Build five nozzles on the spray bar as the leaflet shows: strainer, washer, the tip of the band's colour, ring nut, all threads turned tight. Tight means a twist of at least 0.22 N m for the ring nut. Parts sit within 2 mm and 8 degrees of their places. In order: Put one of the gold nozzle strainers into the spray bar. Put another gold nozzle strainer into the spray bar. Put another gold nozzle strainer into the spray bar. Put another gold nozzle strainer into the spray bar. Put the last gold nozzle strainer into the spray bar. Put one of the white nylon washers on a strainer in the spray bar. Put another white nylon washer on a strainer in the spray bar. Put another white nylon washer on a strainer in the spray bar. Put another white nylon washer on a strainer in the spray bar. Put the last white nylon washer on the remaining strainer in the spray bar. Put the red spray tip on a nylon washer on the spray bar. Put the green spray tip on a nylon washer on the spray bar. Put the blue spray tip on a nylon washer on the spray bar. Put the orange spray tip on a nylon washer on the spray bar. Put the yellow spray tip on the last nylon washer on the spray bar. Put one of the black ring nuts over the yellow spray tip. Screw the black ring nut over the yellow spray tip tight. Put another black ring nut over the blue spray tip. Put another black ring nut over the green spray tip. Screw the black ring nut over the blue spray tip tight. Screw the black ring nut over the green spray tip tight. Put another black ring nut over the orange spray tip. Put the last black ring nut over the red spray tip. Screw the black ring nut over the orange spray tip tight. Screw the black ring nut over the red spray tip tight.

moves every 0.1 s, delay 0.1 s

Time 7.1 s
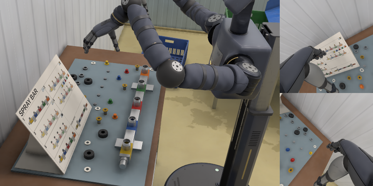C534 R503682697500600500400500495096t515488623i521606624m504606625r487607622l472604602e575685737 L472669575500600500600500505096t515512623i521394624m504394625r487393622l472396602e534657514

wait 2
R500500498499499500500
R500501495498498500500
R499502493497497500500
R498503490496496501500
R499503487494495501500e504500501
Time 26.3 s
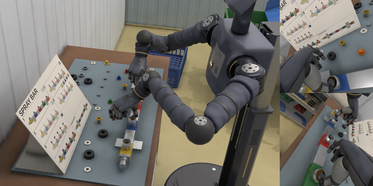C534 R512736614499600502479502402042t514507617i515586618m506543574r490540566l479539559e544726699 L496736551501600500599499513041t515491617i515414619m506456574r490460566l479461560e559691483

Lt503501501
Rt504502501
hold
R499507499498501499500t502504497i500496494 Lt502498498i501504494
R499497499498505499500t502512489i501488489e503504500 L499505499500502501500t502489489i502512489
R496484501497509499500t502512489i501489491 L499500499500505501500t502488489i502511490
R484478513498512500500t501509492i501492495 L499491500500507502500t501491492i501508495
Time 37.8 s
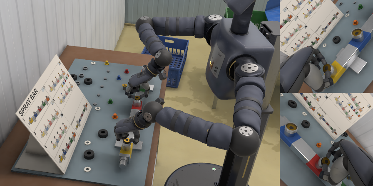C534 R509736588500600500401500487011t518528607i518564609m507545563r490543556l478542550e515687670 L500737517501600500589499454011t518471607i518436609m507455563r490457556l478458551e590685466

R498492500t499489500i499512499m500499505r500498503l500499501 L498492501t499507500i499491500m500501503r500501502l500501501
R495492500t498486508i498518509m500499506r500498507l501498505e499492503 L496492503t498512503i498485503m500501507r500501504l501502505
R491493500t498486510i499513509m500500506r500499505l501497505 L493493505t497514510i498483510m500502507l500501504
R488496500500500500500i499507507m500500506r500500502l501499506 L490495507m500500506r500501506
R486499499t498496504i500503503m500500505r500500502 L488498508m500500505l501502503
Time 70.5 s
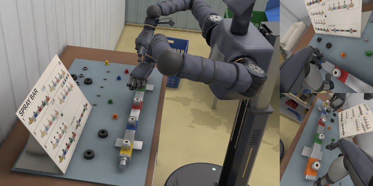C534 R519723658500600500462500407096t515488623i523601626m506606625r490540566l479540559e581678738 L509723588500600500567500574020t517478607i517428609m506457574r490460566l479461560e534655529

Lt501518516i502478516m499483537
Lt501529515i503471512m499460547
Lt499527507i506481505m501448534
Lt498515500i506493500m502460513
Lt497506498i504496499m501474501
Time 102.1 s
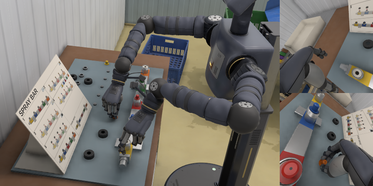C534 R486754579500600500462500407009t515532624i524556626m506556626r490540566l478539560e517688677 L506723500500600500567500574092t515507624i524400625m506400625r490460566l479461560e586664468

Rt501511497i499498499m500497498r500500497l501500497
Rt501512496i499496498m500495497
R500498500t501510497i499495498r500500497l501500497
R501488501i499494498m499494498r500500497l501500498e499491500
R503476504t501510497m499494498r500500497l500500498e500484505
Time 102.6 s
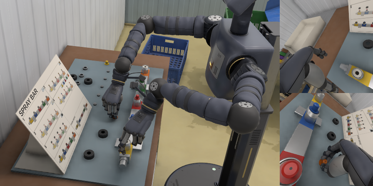C534 R486753579500600500462500407007t515535624i524557625m507556625r490540563l479539557e517688677 L506723500500600500567500574092t515507624i524400625m506400625r490460566l479461560e586664468

R509473519r500500497l500500498e506483522
R517475536
R521479546r500501497l500501498
R522483548
R522485548
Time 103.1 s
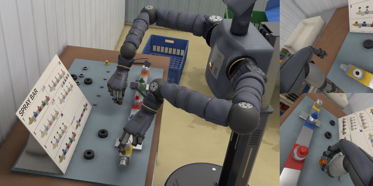C534 R493740596500600499462499407006t515534624i524556625m506556625r490540558l479540553e524679697 L506723500500600500567500574092t515507624i524400625m506400625r490460566l479461560e586664468

R522485547r499501499l500501499e532490543
R522484547
R523485547
R523486548r500501499l500501499
R522486548
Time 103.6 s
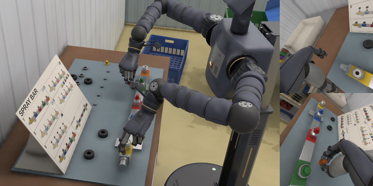C534 R504731622500600499462499407006t515534624i524556625m506556625r490541557l478541552e544676721 L506723500500600500567500574092t515507624i524400625m506400625r490460566l479461560e586664468

R522489548
R523491549r500502499
R523496549
R522501547
R516508536
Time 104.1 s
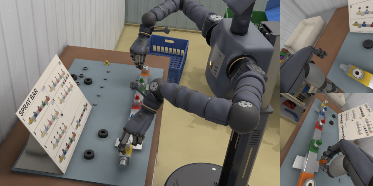C534 R514727647499600499462499407006t515534624i524556625m506555625r490543556l478542551e568677734 L506723500500600500567500574092t515507624i524400625m506400625r490460566l479461560e586664468

R510512523
R504509510
R501504503
hold
hold
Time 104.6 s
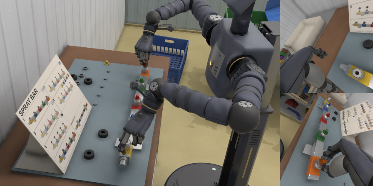C534 R519731658500600500462500407006t515534624i524556625m506555625r490543555l478542551e581679738 L506723500500600500567500574092t515507624i524400625m506400625r490460566l479461560e586663468

R500499500
hold
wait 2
R500503500
R500505500
R500505500
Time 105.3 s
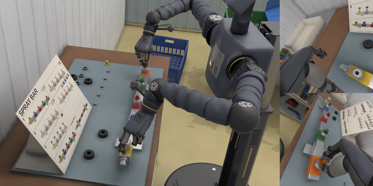C534 R519731658500600500462500407006t515534624i524556625m506555625r490543555l478542551e581679738 L506723500500600500567500574092t515507624i524400625m506400625r490460566l479461560e586663468

R500504500t500510498i498494498
R500503500
hold
hold
hold
R500501500t500505498i500497499m500498499 L502500498500503500500
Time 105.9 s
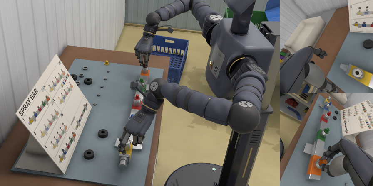C534 R519732658500600500462500407007t515534625i523556625m506555625r490543555l478542551e581679738 L506723500500600500567500574092t515507624i524400625m506400625r490460566l479461560e586663468

R500500500t500500499i500499500m500500501 L504500496500505500500
Rt500498500i500502500m500502500 L506500494500507500500
R500499500t500498500i500503500m500503500 L508500493500508500500
R500490500t500497500i500504500m500504499 L510500490500508500500
R498482502t500493500i500509500m500510500r500499502l500499501 L511499489500508500500
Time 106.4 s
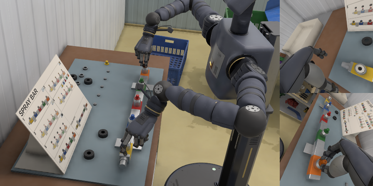C534 R519732658500600500462500407012t515531624i524558625m506558625r490543555l478542551e581679738 L509723497500600500575500566092t515507624i524400625m506400625r490460566l479461560e595667465

R486486511t500495500r500496504l501498505 L513499487500508500500
R472495522t500498500r500499505l500499503 L514500486500509500500
R465505528r500499503l501499505 L514501487500509500500
R463512530r500501504l501499504 L513500487500508500500
R463515529r500500504 L514500486500508500500
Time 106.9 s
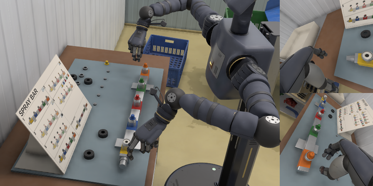C534 R508728666500600499462500407025t515527624i524567625m506567625r490541560l478540555e577678737 L516723491500600500584500554092t515507624i524400625m506400625r490460566l479461560e607672463

R464515529l500500502 L514500486500508500500
R465515529r500500502l500500502 L514500486500508500500
R465516528e477499493 L514500487500509500500e514508500
R464517528r500499501e474499491 L513500488501509500500e523514503
R463516529r500499501 L512500488501508500500e521516503
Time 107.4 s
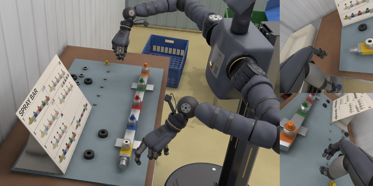C534 R485737682501600499462499407025t515527624i524567625m506567625r490541565l479539560e563679732 L525723483500600499592500538092t515507624i524400625m506400625r490460566l479461560e624681464

R465517528 L510500490500508500500e516513503
R468518526 L508500492500508500500e513508503
R476518520 L506500494500507500500e511506502
R485516512 L505500495500506500500e508505502
R493510506
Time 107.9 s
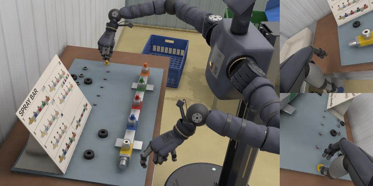C534 R468747695501600499462500407025t515527624i524567625m506567625r490540566l479539560e550683725 L530723479500600500597500524092t515507624i524400625m506400625r490460566l479461560e631686465

L501499499500501500500
hold
hold
R500505500t500504500i500496500m500496500
R500511500t500505500i500495500m500495500
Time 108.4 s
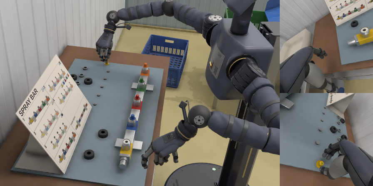C534 R467749696500600500462500407025t515527624i524567625m506567625r490540566l479539560e549683724 L530723478500600500597500522092t515507624i524400625m506400625r490460566l479461560e632686465

R500512500i500495500m500495500
R500508500t500504500i500495500m500495500
R501504500t500504500i500495500m501495500
R500501500t500504500i500494500m501495500
R500500500t500504500i500494500m500494500
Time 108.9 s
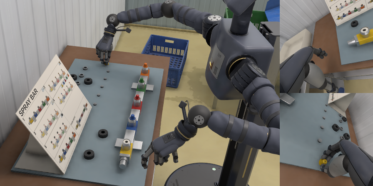C534 R467754696500600500462500407010t515534624i524559626m506559626r490540566l479539560e548685724 L530723478500600500597500522092t515507624i524400625m506400625r490460566l479461560e632686465

Rt500502499i500499499m500498499
Rt501507498i499498499m499498498r500500499l500500499
Rt502512496i499497498m499496497r500500497l501500497
Rt501512496i499495498
Ri499494498m500494498r500500497l501500497 L500500500
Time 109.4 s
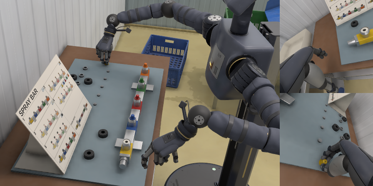C534 R467754696500600500462500407007t515535624i524557626m506557625r490540564l479539559e548685724 L530723478500600500597500522092t515507624i524400625m506400625r490460566l479461560e632686465

R500499499r500500497l501500497
R501492493t501510497
R502486485r500500497l500500498
R505486470
R507489455r500501497l500500498
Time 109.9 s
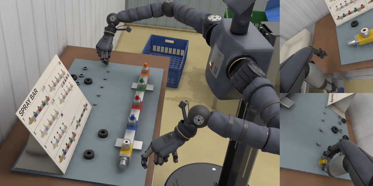C534 R468750691500600500462500407006t515535624i524557625m506557625r491540559l479539554e550683725 L530723478500600500597500522092t515507624i524400625m506400625r490460566l479461560e632686465

R507490448e497492499
R507491447e495491497
R508491448500500500500i498494498r499501499l500501499
R508492448
R508491448
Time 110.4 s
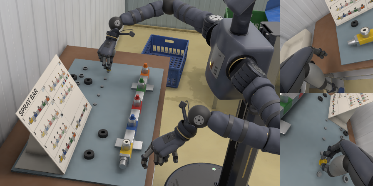C534 R473745663500600500462500407006t515535624i524557625m506557625r490541557l479540552e546680723 L530723478500600500597500522092t515507624i524400625m506400625r490460566l479461560e632686465

R508491448r500501499l500501499e484492488 Le500500500
R507492448e481491485
R507491448e479491482
R508491448e479489480
R508491449
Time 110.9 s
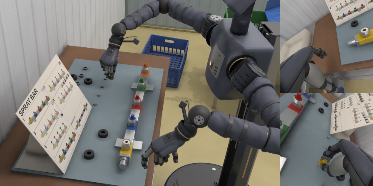C534 R478740637500600500462500407007t515535624i523557626m506557625r490542556l478541551e538676716 L530723478500600500597500522092t515507624i524400625m506400625r490460566l479461560e632686465

R507491448
R507491448
R508491448
R508491448e478487465
R508491448e479487462
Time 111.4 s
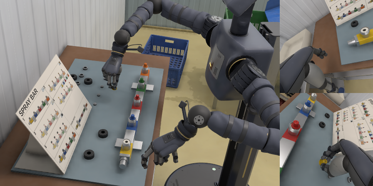C534 R483735608500600500462500407006t515535624i523557626m506557625r490542556l478541551e527671700 L530723478500600500597500522092t515507624i524400625m506400625r490460566l479461560e631687465

R507491448e481490460
R507492449e484491460
R507491449e486492458
R508491448e488493455
R508491448e491493455
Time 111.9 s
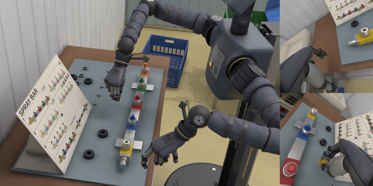C534 R489730576500600500462500407006t515535624i523557626m506557625r490542556l478541551e516664672 L530723478500600500597500522092t515507624i524400625m506400625r490460566l479461560e632686465

R507491449e494494455
R507491449
R508492448t500510497r500501500l500501500
R508493448
R508494448
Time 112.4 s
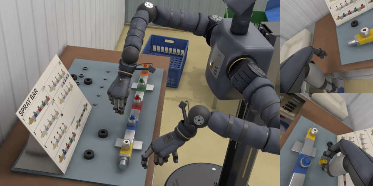C534 R494726550500600500462500407007t515535624i523557626m506557625r490542556l478541551e515663651 L530723478500600500597500522092t515507624i524400625m506400625r490460566l479461560e632686465

R508496448e506517453
R508500449e507531451
R506506452e512529454
R504514467e511520464
R503518482
